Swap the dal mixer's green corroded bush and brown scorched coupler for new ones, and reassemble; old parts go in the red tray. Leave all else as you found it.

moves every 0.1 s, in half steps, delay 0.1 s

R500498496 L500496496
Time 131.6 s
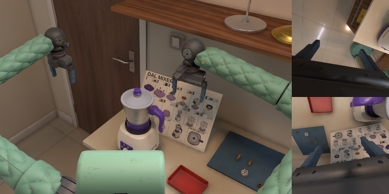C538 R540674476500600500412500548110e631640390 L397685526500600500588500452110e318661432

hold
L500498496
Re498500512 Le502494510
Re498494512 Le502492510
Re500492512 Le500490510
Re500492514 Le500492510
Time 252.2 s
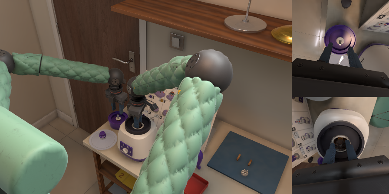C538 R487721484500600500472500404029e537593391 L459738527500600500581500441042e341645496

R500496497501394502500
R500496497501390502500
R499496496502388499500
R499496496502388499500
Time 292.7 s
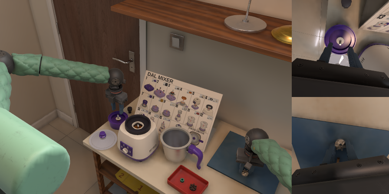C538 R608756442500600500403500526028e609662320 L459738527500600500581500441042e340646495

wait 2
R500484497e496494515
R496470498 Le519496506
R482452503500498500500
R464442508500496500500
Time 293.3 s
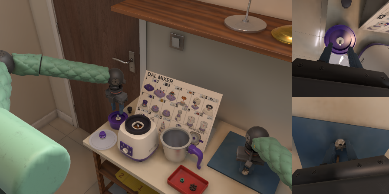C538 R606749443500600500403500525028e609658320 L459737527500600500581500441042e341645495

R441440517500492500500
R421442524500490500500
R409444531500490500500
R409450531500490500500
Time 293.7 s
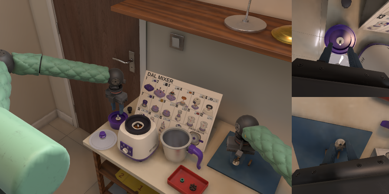C538 R592739447501600500402500519028e608653324 L459738527500600500581500441042e341645495

R403452530500488500500
R408454529500486500500e482484557
R406456530501486502500e478482565
R406458530501486502500e476486566
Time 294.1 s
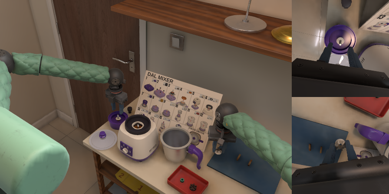C538 R572729455501600500400501510028e605648334 L459738527500600500581500441042e341645496

R402460528498484501500e475488565
R403458530500484500500e471488570
R404458531500486500500e470490568
R403458530501484502500e467490570
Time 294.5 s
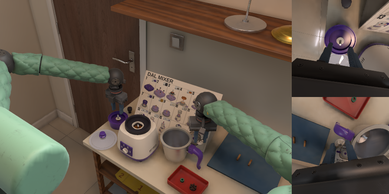C538 R551721462501600500400501498028e599643346 L459738527500600500581500441042e341645496

R405462528501484502500e464488570
R402460531500484500500e461488572
R403462532500486500500e456488576
R404464531500486500500
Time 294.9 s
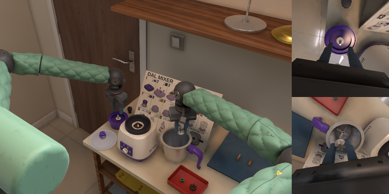C538 R530714469500600500401500487028e592639359 L459738527500600500581500441042e341645496

R403464530501486502500
R400464532501486502500
R403468530500488500500e443492575
R402470531500488500500e439492576
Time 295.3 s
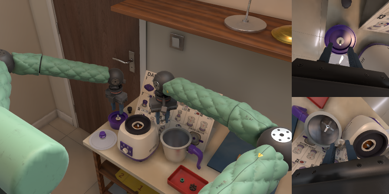C538 R510707476500600500403500477028e582635373 L459738527500600500581500441042e341645496

R402472531500490500500e436496575
R409482528501492502500e440502567
R426494521501494502500e451510555
R450506513501496502500
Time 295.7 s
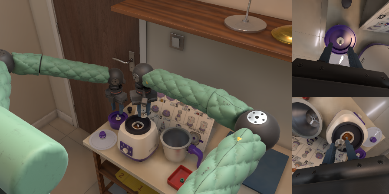C538 R490704483500600500404500471028e571633385 L459738527500600500581500441042e341645496

R475510506
R493508500
R500502497502500499500
hold
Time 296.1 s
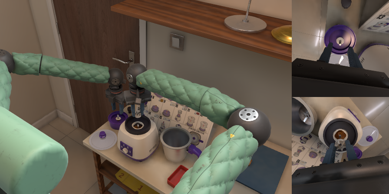C538 R487706484500600500404500470028e569634387 L459738527500600500581500441042e341645496

hold
hold
R500510497
R502522496
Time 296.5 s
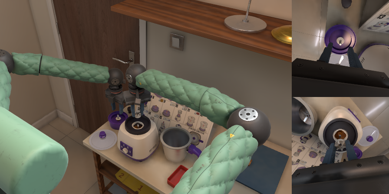C538 R487707484500600500405500470028e569635387 L459738527500600500581500441042e341645496

R502536496
R500542497
R500538497
R500528497
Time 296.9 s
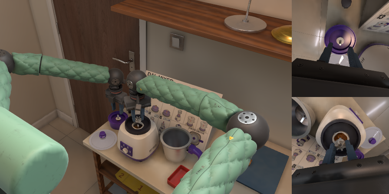C538 R487715484500600500405500470028e569639388 L459738527500600500581500441042e341645496

R500518497
R498514497
R499508496
R500506497
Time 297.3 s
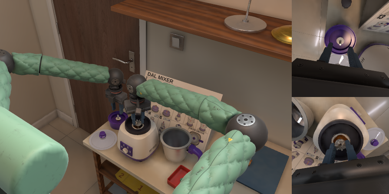C538 R487719484500600500405500470028e569642389 L459738527500600500581500441042e341645496

hold
R500498497
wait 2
R500498497
R500500497500506500500
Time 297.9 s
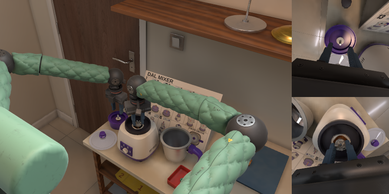C538 R487720484500600500405500470028e569642389 L459738527500600500581500441042e341645496

R500500497500544500500e490500510
R500500497500586500500
R500500497500608500500
R500500497500612500500e489490508
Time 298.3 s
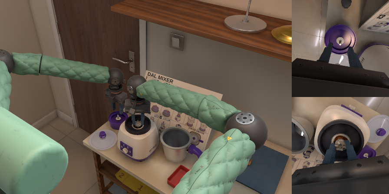C538 R487720484500600500402500522028e568639389 L459738527500600500581500441042e341645496

R500500497500610500500
R500500497501612502500
R500500497501614502500e487490509
R500500497501612502500
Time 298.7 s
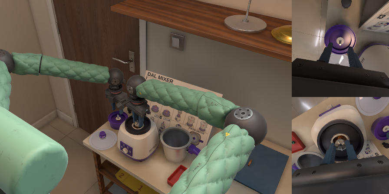C538 R487720484500600500458501591028e567634389 L459738527500600500581500441042e341645496

R500500497501612502500
R500500497501610502500e486486508
R500500497501610502500
R499500496502610499500
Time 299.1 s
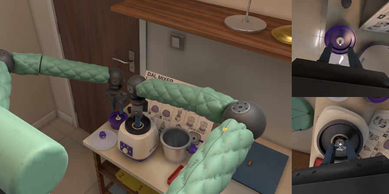C538 R487720484500600499526501597028e565628389 L459738527500600500581500441042e341645496

R499500496502614499500
R500500497500612500500e478478511
R500500497500614500500
R499500496502610499500
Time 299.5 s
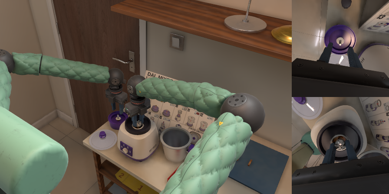C538 R487720484500600500589501546028e561621389 L459738527500600500581500441042e341645496

R499500496502612499500
R500500497500614500500
R500500497500610500500e466472514
R499500496499610498500
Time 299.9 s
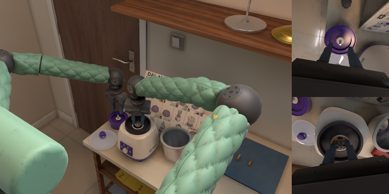C538 R487720484500600500591500458028e557614389 L459738527500600500581500441042e341645496

R499500496499612498500
R499502496500612500500
R499502496500610500500
R499502496500610500500e451470518
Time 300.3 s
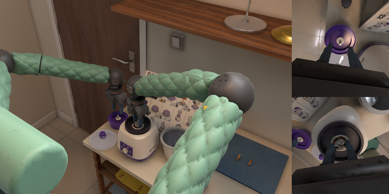C538 R487720484500600501540501408028e550604389 L459738527500600500581500441042e341645496

R499502496499610498500
R499502496498606501500
R499502496498566501500
R499502496500526500500
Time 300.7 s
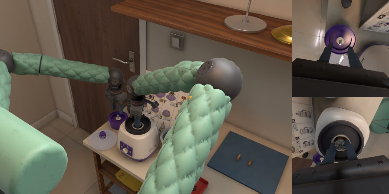C538 R487720484500600500474500404028e541595390 L459738527500600500581500441042e341645496

hold
hold
R499500496498498501518
hold
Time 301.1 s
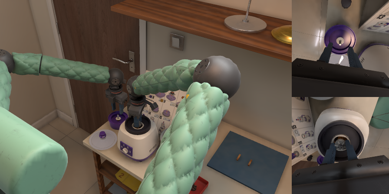C538 R487720484500600501471501404028e540595390 L459738527500600500581500441042e341645496

hold
hold
R500496497500492500500
R499496496500456500500
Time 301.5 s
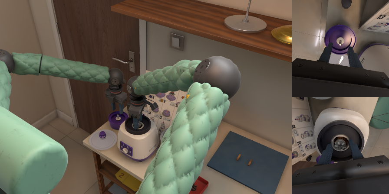C538 R487720484500600500474500404046e541596390 L459738527500600500581500441042e341645496

R499498496500414500500
R502498496500392500500
R502498499502390499500
R500496497502390499500
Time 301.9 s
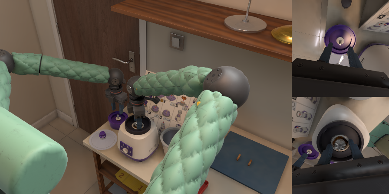C538 R487720484500600500543500410046e550605390 L459738527500600500581500441042e341645496

R498496497500390500500e530558511
R499496496500388500500
R500496497500392500500
R500498497500392500500
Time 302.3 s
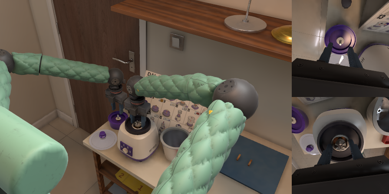C538 R487720484500600500595500468046e557614390 L459738527500600500581500441042e341645496

R502498496500388500500e519554509
R502498496500388500500
R498498497501388502500
R499496498500388500500e513550511
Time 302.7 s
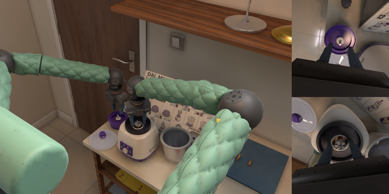C538 R487720484500600500588500547046e562623389 L459738527500600500581500441042e341645496

R500496497500390500500
R500496497500392500500e509542509
R502500496500388500500
R500496497500390500500
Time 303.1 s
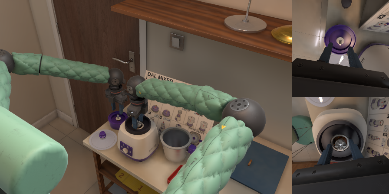C538 R487720484500600500527500596046e565629389 L459738527500600500581500441042e341645496

R499498496500390500500e504540509
R500496497500388500500
R500498497500388500500
R500498497500388500500e501536509
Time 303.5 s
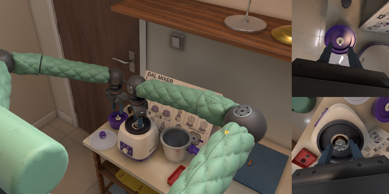C538 R487720484500600500447500585046e567635389 L459738527500600500581500441042e341645496

R500496497500392500500
R499496496500388500500
R499496496500392500500e500530507
R500496497500412500500
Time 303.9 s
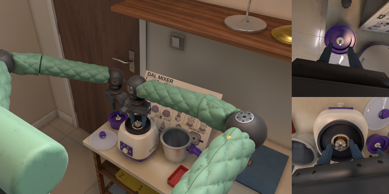C538 R487720484500600500402500522046e569640389 L459738527500600500581500441042e341645496

R499496498500436500500
R499498498500466500500
R500498497500488500500
hold
